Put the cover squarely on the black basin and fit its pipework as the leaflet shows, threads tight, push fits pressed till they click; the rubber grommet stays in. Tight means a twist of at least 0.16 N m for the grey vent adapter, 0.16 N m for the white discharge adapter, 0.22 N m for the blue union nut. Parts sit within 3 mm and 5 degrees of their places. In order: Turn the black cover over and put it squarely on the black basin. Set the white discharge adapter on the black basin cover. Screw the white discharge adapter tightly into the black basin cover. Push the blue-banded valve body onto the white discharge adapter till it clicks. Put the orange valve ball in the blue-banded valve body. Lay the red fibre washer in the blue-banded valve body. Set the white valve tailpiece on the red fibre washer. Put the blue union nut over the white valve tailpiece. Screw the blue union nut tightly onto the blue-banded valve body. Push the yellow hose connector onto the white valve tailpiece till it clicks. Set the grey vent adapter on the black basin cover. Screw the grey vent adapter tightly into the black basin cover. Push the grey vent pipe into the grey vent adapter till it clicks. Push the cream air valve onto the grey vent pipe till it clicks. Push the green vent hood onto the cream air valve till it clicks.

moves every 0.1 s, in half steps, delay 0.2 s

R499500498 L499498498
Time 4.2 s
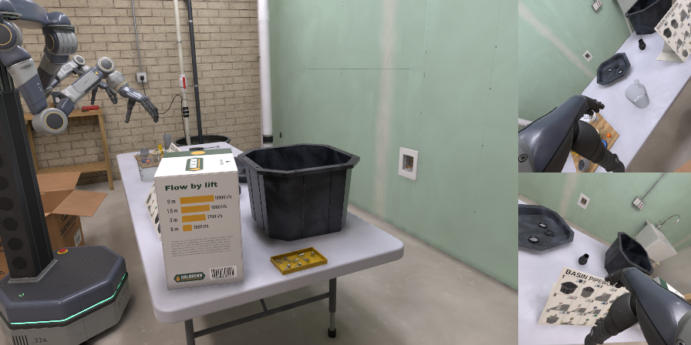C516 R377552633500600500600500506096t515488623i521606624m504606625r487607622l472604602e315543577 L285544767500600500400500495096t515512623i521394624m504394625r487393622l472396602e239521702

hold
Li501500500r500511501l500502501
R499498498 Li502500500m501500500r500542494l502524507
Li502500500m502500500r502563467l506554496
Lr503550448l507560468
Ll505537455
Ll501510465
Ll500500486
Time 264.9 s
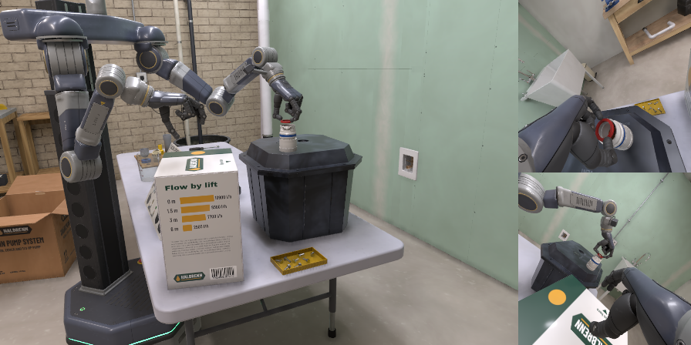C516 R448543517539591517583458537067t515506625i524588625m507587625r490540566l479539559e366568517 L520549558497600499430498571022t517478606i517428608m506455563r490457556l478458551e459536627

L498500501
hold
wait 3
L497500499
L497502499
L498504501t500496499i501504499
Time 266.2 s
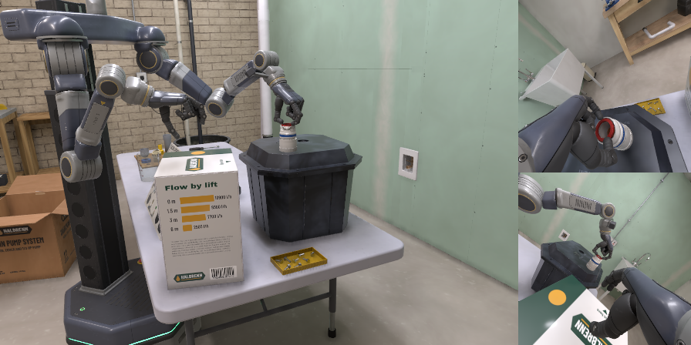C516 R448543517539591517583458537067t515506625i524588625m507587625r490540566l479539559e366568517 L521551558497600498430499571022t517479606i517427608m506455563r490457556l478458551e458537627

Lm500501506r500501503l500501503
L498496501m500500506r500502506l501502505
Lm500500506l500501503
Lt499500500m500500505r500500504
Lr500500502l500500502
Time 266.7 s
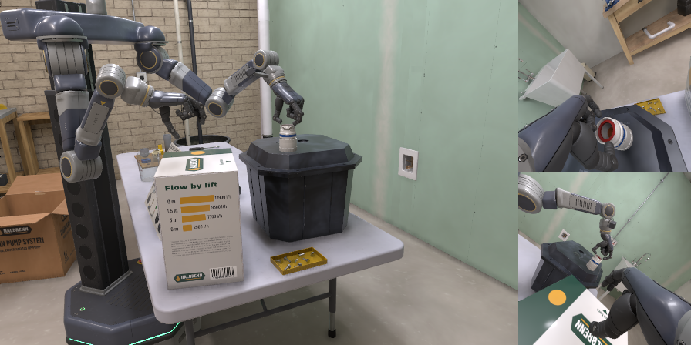C516 R448543517539591517583458537067t515506625i524588625m507587625r490540566l479539559e366568517 L521551558497600499430499571031t516485607i516421608m506456569r490459561l478460555e458537627

L498496501m500500502r500500502
L498480501r500500502l501500502
L497462499r500500502
L497454499l501500501
L497456499r500501501
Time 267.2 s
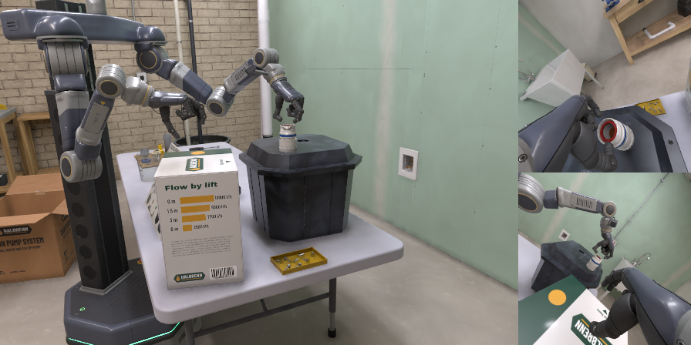C516 R448543517539591517583458537067t515506625i524588625m507587625r490540566l479539559e366568517 L521548558497600498430499571031t516485607i516421608m506456574r490459565l478461558e459536627

L498466501l500500501
L498478501
hold
L498496501
hold
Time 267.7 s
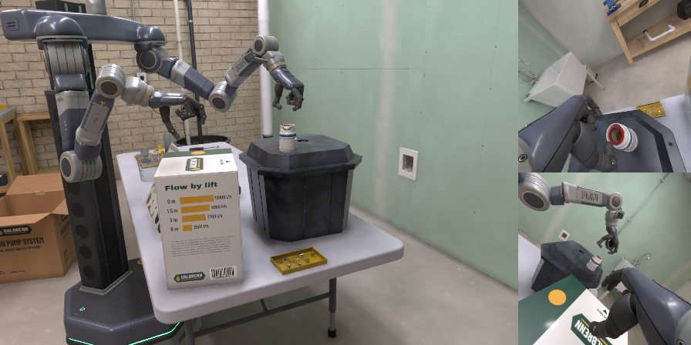C516 R448543517539591517583458537067t515506625i524588625m507587625r490540566l479539559e366568517 L521539558497600499430499571031t516485607i516421608m506456574r490460566l478461560e462531625

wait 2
Lt500501502i500499503m500500501
Lt501504508i501494510m499499512
Lt502513514i502484515m499490532
Lt501521514i505478512m499461546
Lt499521507i507482505m501441536
Lt500514501i504494501m501457517
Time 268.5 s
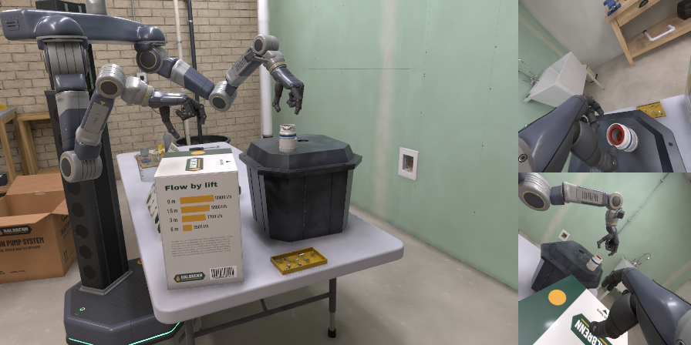C516 R448543517539591517583458537067t515506625i524588625m507587625r490540566l479539559e366568517 L521539558497600498430499571049t517494619i517407622m505452599r490460566l478461560e462531625

Lt498506499i503498500m501473502
hold
hold
L496470505t500492501i501512501m500510499
L495444515500498500500t500489501
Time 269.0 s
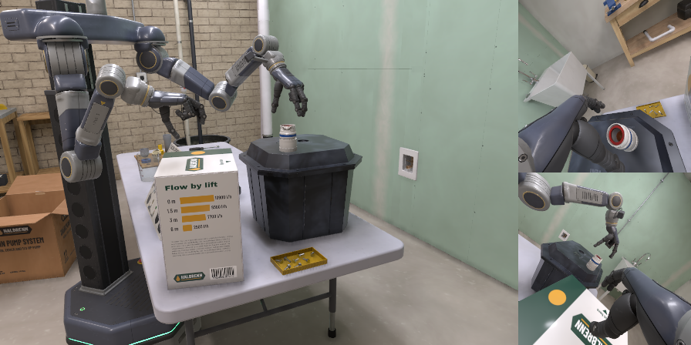C516 R448543517539591517583458537067t515506625i524588625m507587625r490540566l479539559e366568517 L521539558497600498430499571096t515512623i523394624m506395626r490460566l478461560e462531625

L488448545500492500500t500486501i500512500m500511500
L483470577500486500500t500487500i500511500m500513500
L480494598500484500500t500487500i500512500m500512500e484526557
L478512604500482500500t500488500i500511500m500512500e475534561
L477520602501482502500t500496500i500501500m500501500
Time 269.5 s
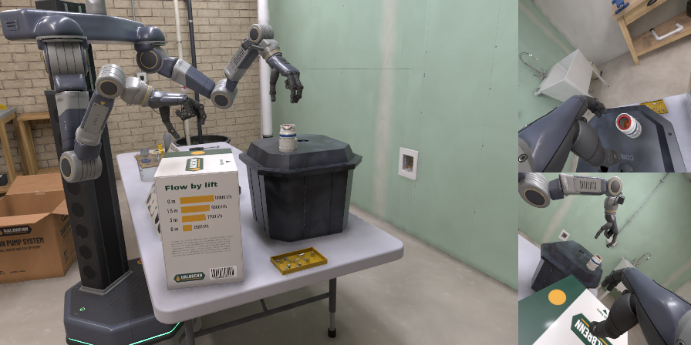C516 R448543517539591517583458537067t515506625i524588625m507587625r490540566l479539559e366568517 L518529570497600498425499566067t515495624i524413626m506412625r490460566l478461560e463529630

L477520602503482501500t500492500i500502500m500503500r500500497l501500498
L477520602502482499500t500502500i500501500m501500500r501500500l501500500
L477520602500482500500t500498500i500504500m500503500r500499500
L477520602501482502500i500502500m500503500r500500501l500500501
L480520603503482501500t500496500m500502500
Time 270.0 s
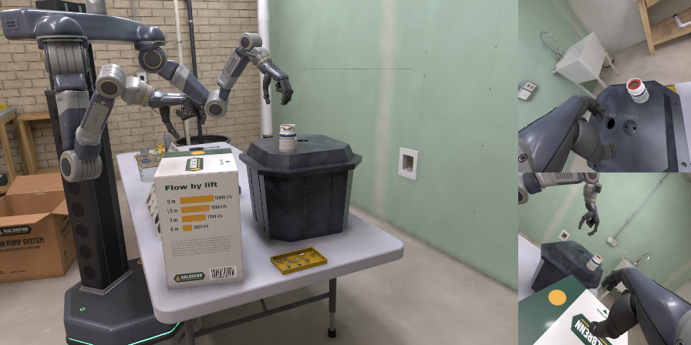C516 R448543517539591517583458537067t515506625i524588625m507587625r490540566l479539559e366568517 L512535599498600498414499551051t515486625i524420626m507419625r490460565l479461559e453540645

L479520601502482499500t499500500
L477520602502482499500t500501500e454524536
L477520602501482502500t500501500
L477520602501482502500
L479520601502482499500
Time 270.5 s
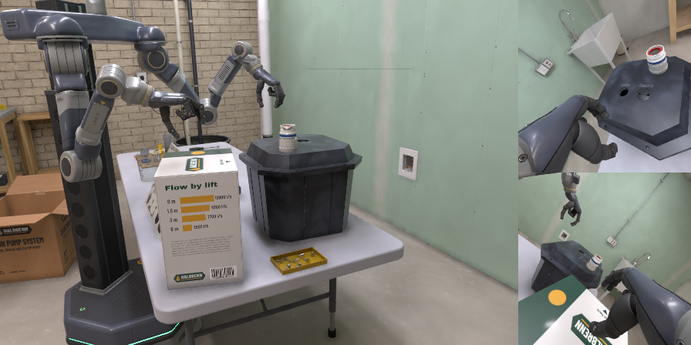C516 R448543518539591517583458537067t515506625i524588625m507587625r490540566l479539559e366568517 L507541628499600498406499535048t515485624i524422626m507421625r490460566l479461560e440549655

L479520601502482499500
L477520602502482499500
L476520600503482501500
L478520599503482501500
L479520601500482500500
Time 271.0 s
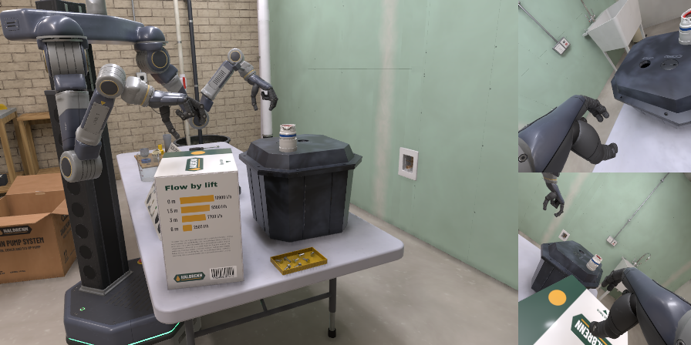C516 R448543518539591517583458537067t515506625i524588625m507587625r490540566l479539559e366568517 L501547656499600499402500518048t515485625i524422626m507421625r490460566l479461560e429554660

L477520602500480500500
L476522600502480499500e474500519
L478530597502480499500
L480542591502480499500
L483564575502482499500
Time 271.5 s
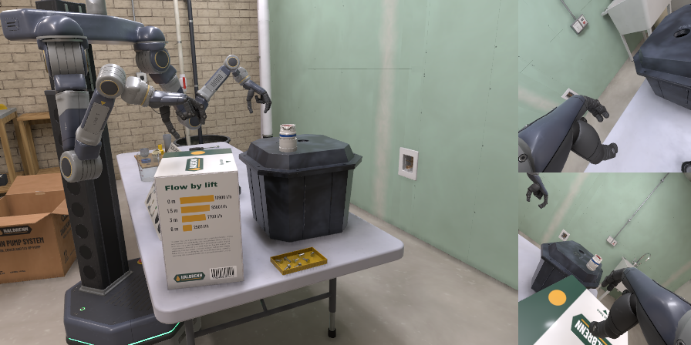C516 R448543518539591517583458537067t515506625i524588625m507587625r490540566l479539559e366568517 L495553684499600499400499500048t515485625i524422626m507421625r490460566l479461560e421555664

L488580555503482501500
L491586534503484501500
L494584513502488499500
L497564502502492499500
L497538499502496499500
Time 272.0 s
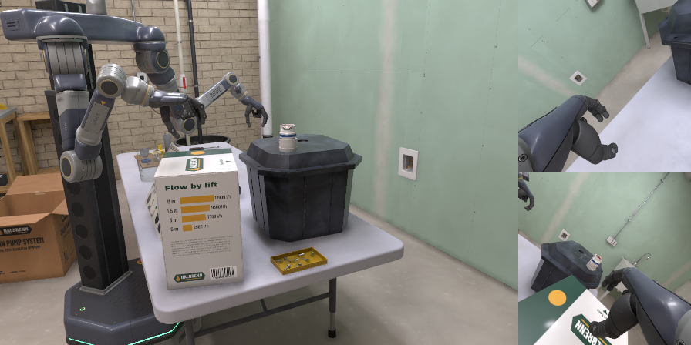C516 R448543518538591517583458537067t515506625i524588625m507587625r490540566l479539559e366568517 L492574701499600499401499484048t515485625i524422626m507421625r490460566l479461560e414560660

L499516498
hold
hold
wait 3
L497496499
hold
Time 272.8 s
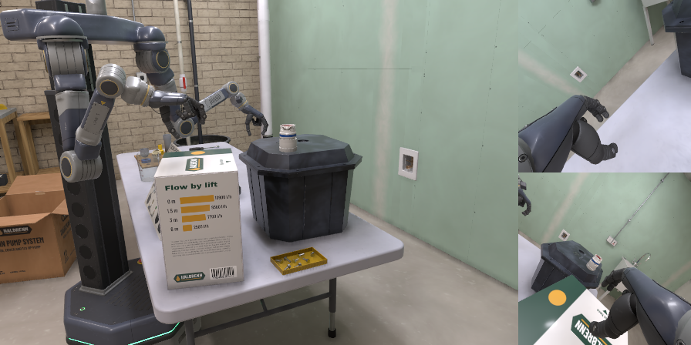C516 R448543518539591517583458537067t515506625i524588625m507587625r490540566l479539559e366568517 L492582701500600500402500481048t515485625i524422626m507421625r490460566l479461560e411562656

hold
hold
B499502502
B497508508
B494516516
B490523524
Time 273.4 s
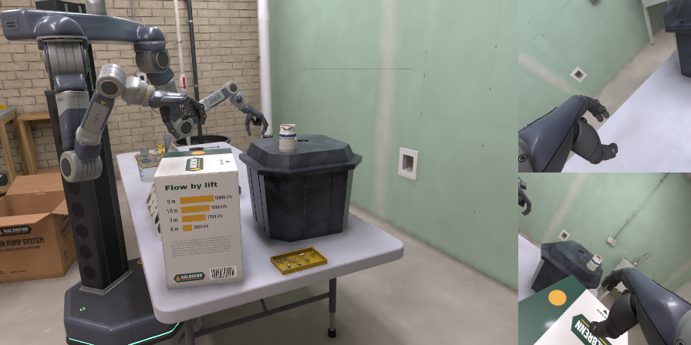C516 R448543518538591518583458537067t515506625i524588625m507587625r490540566l479539559e366568517 L491581701500600500402500481048t515485625i524422626m507421625r490460566l479461560e411562656

B487531531
B484538539
B481544545
B478548551
B476553556
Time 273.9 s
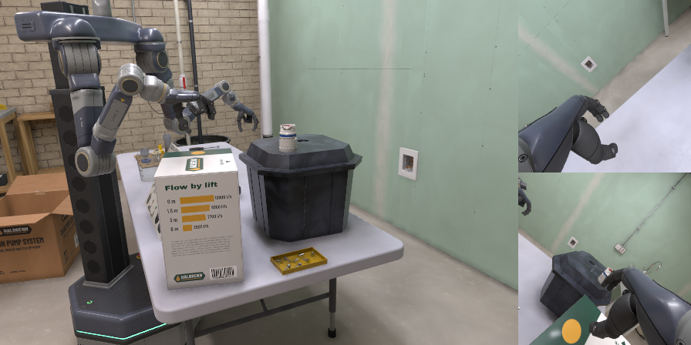C516 R453543542537591522578458546067t515506625i524588625m507587625r490540566l479539559e372568533 L478581729500600500404500471048t515485625i524422626m507421625r490460566l479461560e402562676

R497498502 B474557560
B472560562
B471561564
B471562566
B471562566
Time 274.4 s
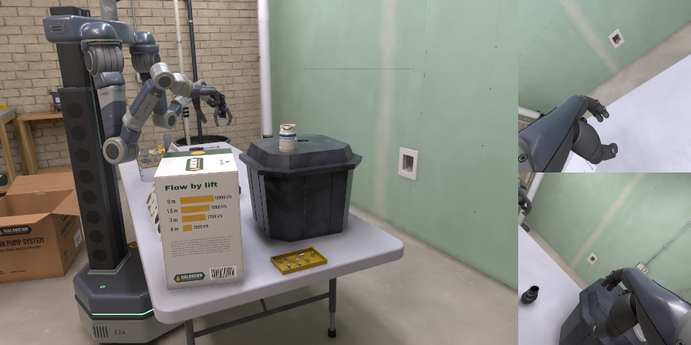C516 R456543597531591529566458562067t515506625i524588625m507587625r490540566l479539559e378568570 L439581784500600500413500451048t515485625i524422626m507421625r490460566l479461560e377562716

B472560564
B473558561
B475555558
B477552554
B479547549
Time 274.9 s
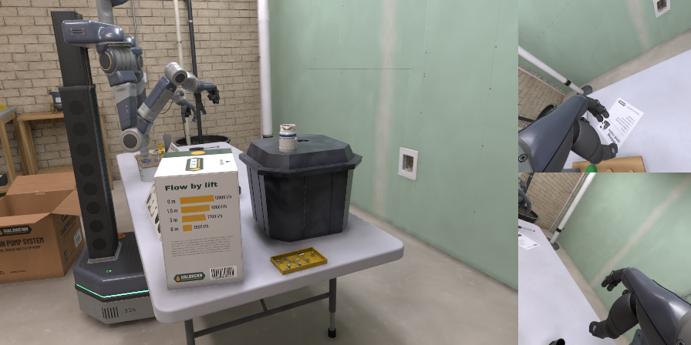C516 R443543657523591535549458576067t515506625i524588625m507587625r490540566l479539559e376568611 L381581835500600500428500431048t515485625i524422626m507421625r490460566l479461560e338562753

B482541543
B485534536
B488527529
B492520521
B495513513
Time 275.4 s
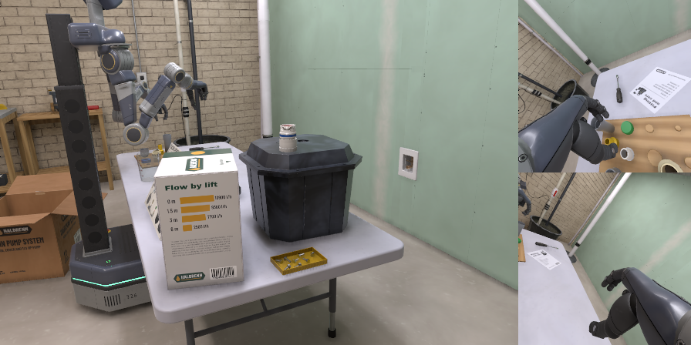C516 R426542698516591539534458584067t515506625i524588625m507587625r490540566l479539559e367568641 L332581861500600500441500419048t515485625i524422626m507421625r490460566l479461560e305563773

B498505506
hold
hold
hold
hold
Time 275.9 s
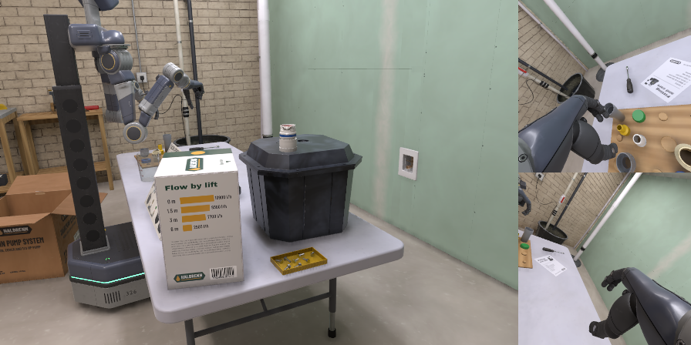C516 R421543707514591540531458585067t515506625i524588625m507587625r490540566l479539559e365568648 L320581866500600500445500416048t515485625i524422626m507421625r490460566l479461560e296563777

hold
hold
hold
hold
L500522500
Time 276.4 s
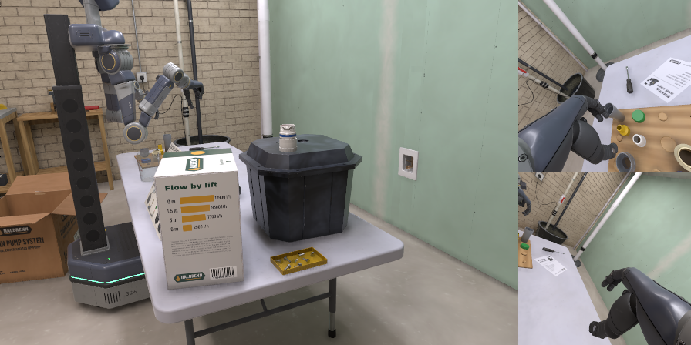C516 R420543707514591540531458585067t515506625i524588625m507587625r490540566l479539559e365568647 L320581866500600500445500416048t515485625i524422626m507421625r490460566l479461560e296562777

L501550502
L504572502
L505582504
L503588505
L503588505
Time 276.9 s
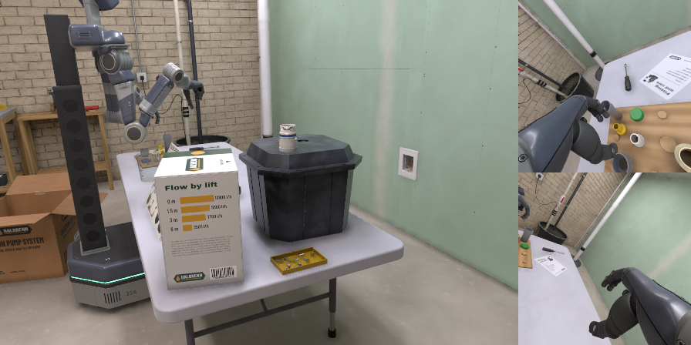C516 R421543707514591540531458585067t515506625i524588625m507587625r490540566l479539559e365568648 L320591867500600500445500416048t515485624i524422626m507421625r490460566l479461560e297564774

L501584502
L500576500
L501568497
L501562497
L499546498
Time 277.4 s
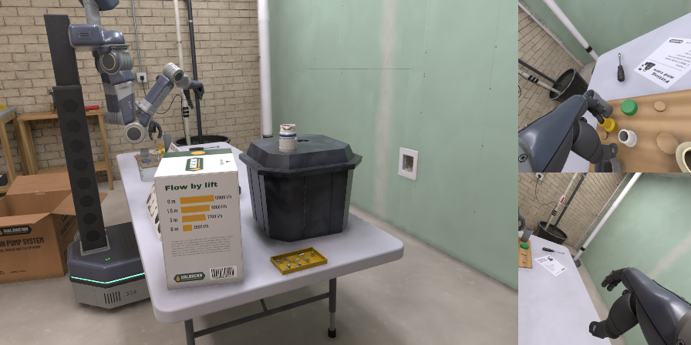C516 R421543707514591540531458585067t515506625i524588625m507587625r490540566l479539559e365568648 L321615868500600499445500416048t515485624i524422626m507421625r490460566l479461560e299565771

L497526499
L499510498
hold
hold
L500498500
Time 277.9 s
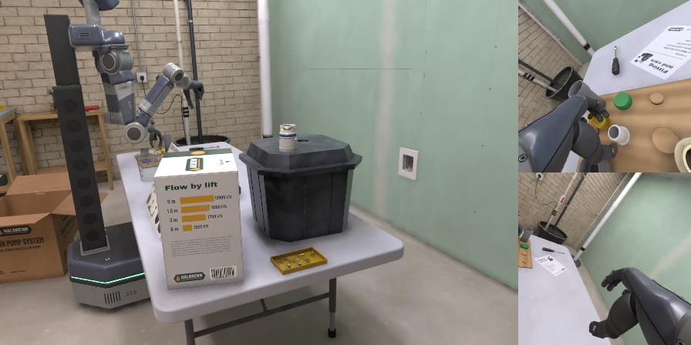C516 R421543707514591540531458585067t515506625i524588625m507587625r490540566l479539559e365568648 L321626868500600500445500416048t515485624i524422626m507421625r490460566l479461560e299565772

hold
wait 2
L499510498
L499526498
L499536498
L499536498t500496500i500505500m500504500
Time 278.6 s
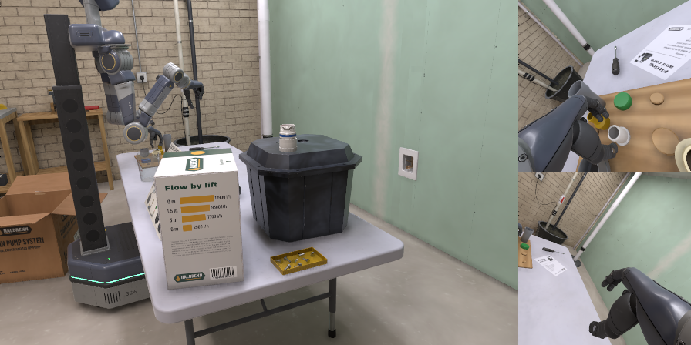C516 R421543707514591540531458585067t515506625i524588625m507587625r490540566l479539559e365568648 L321627868500600500445500416048t515485625i524422626m507421625r490460566l479461560e299565772

L501530497t500488500i500512500m500512500
L499520498t500488500i500512500m500512500
L499508498t500489500i500513500m500512500
Lt500495500i500509500m500506500
Lt501492498i499503499m500503499r500500499l500500499
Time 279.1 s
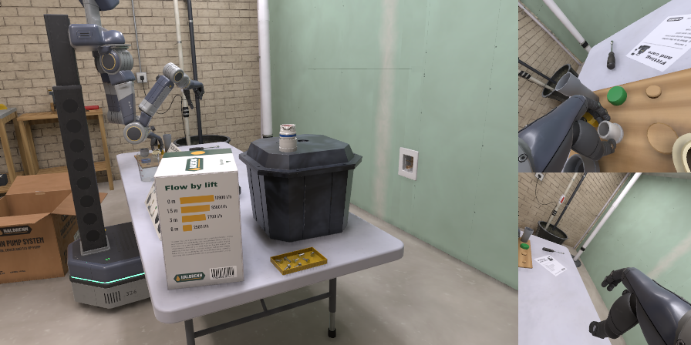C516 R421543707514591540531458585067t515506625i524588625m507587625r490540566l479539559e365568648 L321636868500600500445500416029t515476625i524432626m507431625r490460566l479461560e300564774

Lt502482494i498505497m499505496r500500497l500500497
Lt503476492i498507496m499508495l501500497
Lt502479493i499509497r500500497
Lt502479494i499512497m500512497r500500497l501499498
Ll501500498
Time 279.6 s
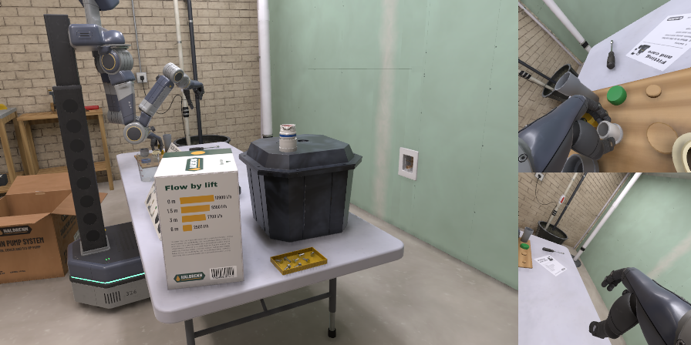C516 R421543707514591540531458585067t515506625i524588625m507587625r490540566l479539559e365568648 L321637868500600500445500416026t515474624i524433625m506432625r490460563l479461557e300564774

L500494500m500512496r500500497l500500498
L499474498500502500500l500500498
L499448498500504500500r500499497l500500498
L502422499500506500500e489502490
L506404494500508500500l500499498
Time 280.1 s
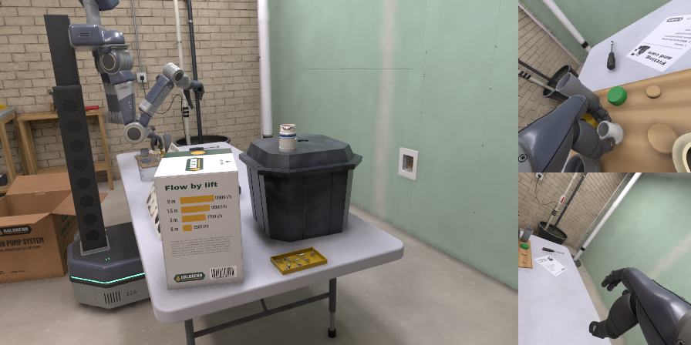C516 R421543707514591540531458585067t515506625i524588625m507587625r490540566l479539559e365568648 L321635868500600500445500417025t515474624i524435625m507433625r490460560l479460554e299564773

L514398489500510500500r499499498
L524398482500512500500
L536402475499516498500
L545408467499516498500r500498499l500499499
L555418460500516500500
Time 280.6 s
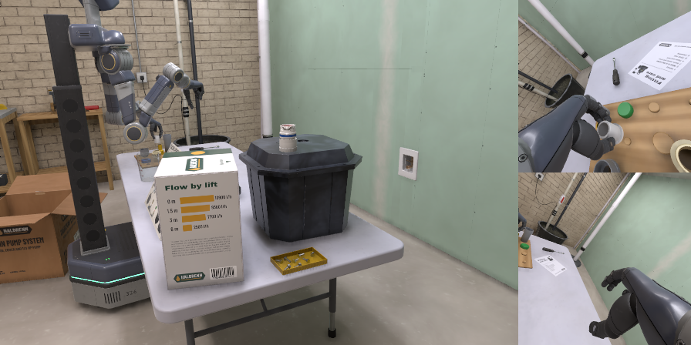C516 R421543707514591540531458585067t515506625i524588625m507587625r490540566l479539559e365568648 L324609866500600501438500421025t515474624i524435625m507433625r490459557l478459551e298565771

L564428455500518500500
L570440450499518498500
L575448447497518499500
L579454445498518501500
L581456444500518500500
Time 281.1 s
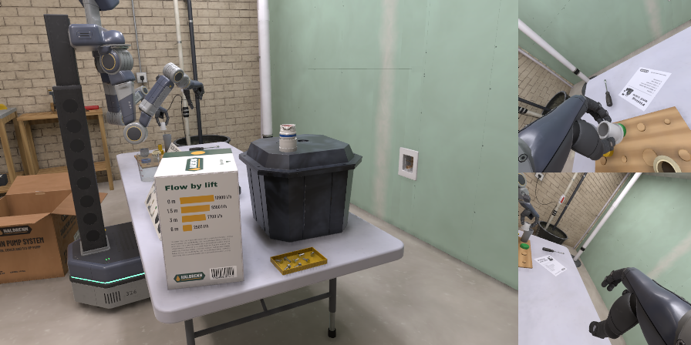C516 R421543707514591540531458585067t515506625i524588625m507587625r490540566l479539559e365568648 L340588855500600501426501433025t515474624i524435625m507433625r490457556l478458550e300565770

L579458442499518498500e506496513
L579456442499518498500
L579456445500518500500
L581458444500518500500
L578458443499518498500
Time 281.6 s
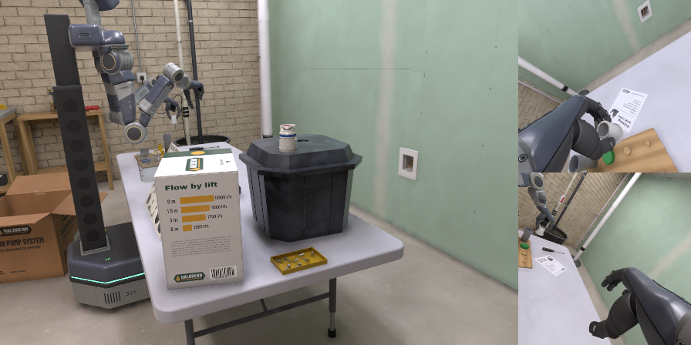C516 R421543707514591540531458585067t515506625i524588625m507587625r490540566l479539559e365568647 L363576839500600500416500446025t515474624i524435625m507433625r490457556l478458550e303564773

L578456443499518498500
L578456443500516500500
L579458442500516500500
L581458444501516497500
L579458445499516498500e546468539
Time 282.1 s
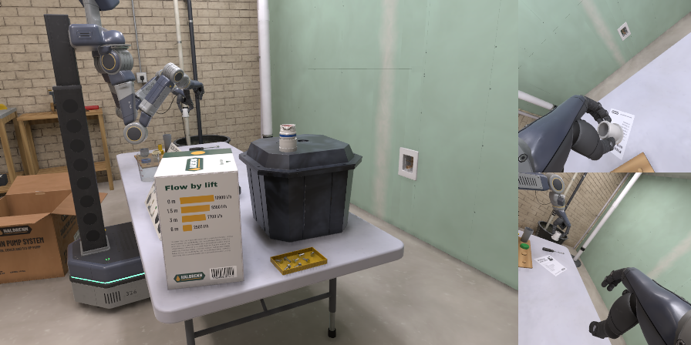C516 R421543707514591540531458585067t515506625i524588625m507587625r490540566l479539559e365568648 L385564824499600500408499461025t515474624i524435625m507433625r490457556l478458550e311560782

L578458443500516500500
L578456443500516500500
L579456442499516498500t503478494
L579456442501516497500
L578458443502516499500
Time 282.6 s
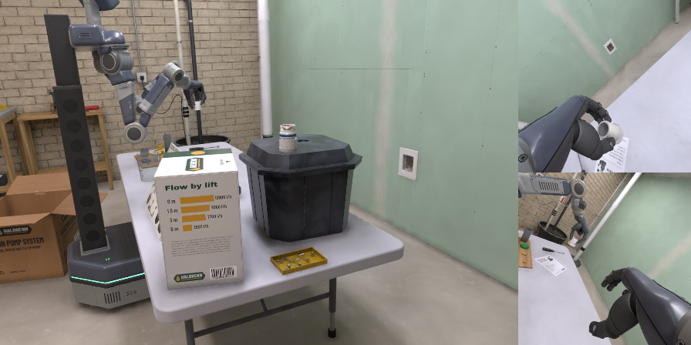C516 R421543707514591540531458585067t515506625i524588625m507587625r490540566l479539559e365568648 L408553809499600500403499476025t515474624i524435625m507433625r490457556l478458550e325551792

L578458443500516500500
L579458445499516498500
L575458447499514498500
L559464455501512497500
L545474467501510497500
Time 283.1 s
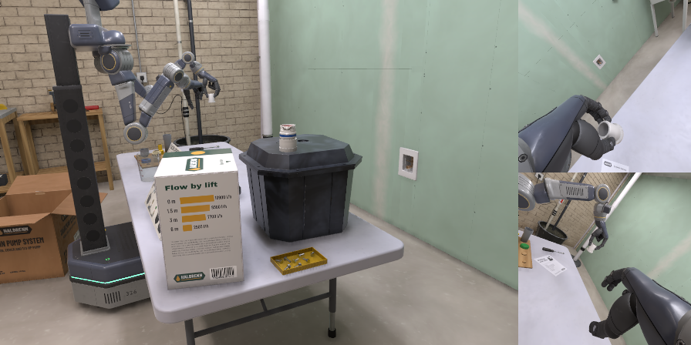C516 R421543707514591540531458585067t515506625i524588625m507587625r490540566l479539559e365568648 L431542793499600500400499492025t515474624i524435625m507433625r490457556l478458550e344538794

L523486483
L504494495
hold
hold
hold
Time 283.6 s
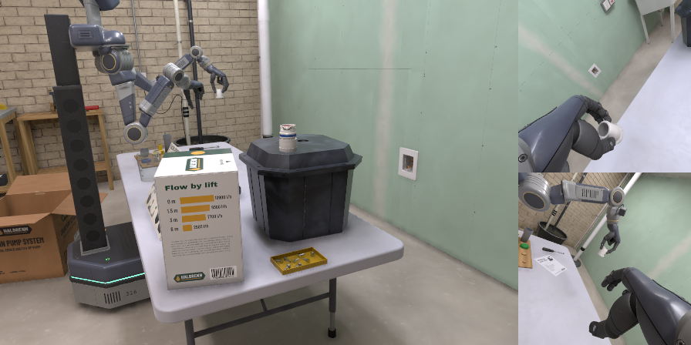C516 R421543707514591540531458585067t515506625i524588625m507587625r490540566l479539559e364568648 L441536786500600500400500499025t515474624i524435625m507433625r490457556l478458550e353531792

hold
hold
L498500501
hold
L497500499
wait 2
B501498498
B503493493
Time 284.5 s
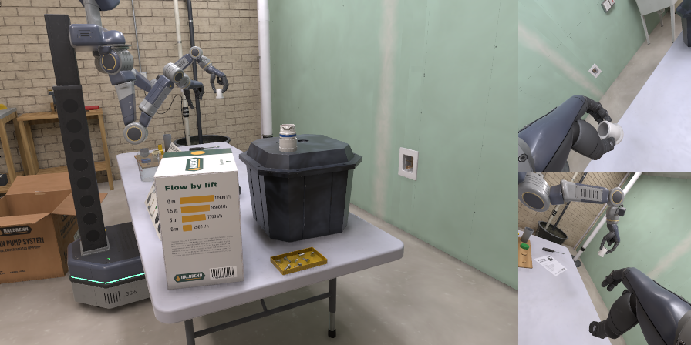C516 R421543707514591540531458585067t515506625i524588625m507587625r490540566l479539559e364568648 L441536786500600500400500499025t515474624i524435625m507433625r490457556l478458550e353531792

B505485485
B508476476
B511468468
B513461462
B515455456
